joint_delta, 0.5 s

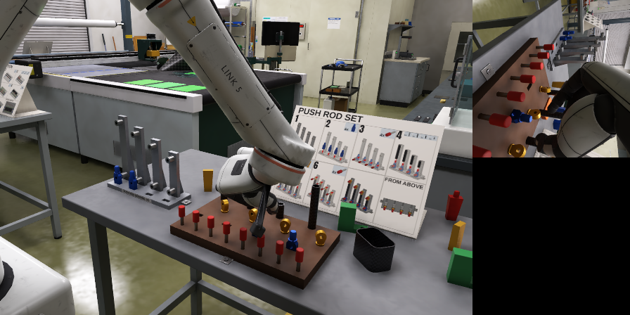R joints 40 29 114 -89 -72 3, 602 -176 86, 72 0 -69, 0 100 0, 25, tips 21 34 176, 21 99 178, 9 61 105, -14 57 94, -31 55 84. Torso joints 575. Base. Camera -53 -539 462, 79 51 -33, 55 -83 2

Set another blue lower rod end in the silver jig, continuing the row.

R500553496522518439487t500507500i500489499m500500500r500500500l501500500 B500500500
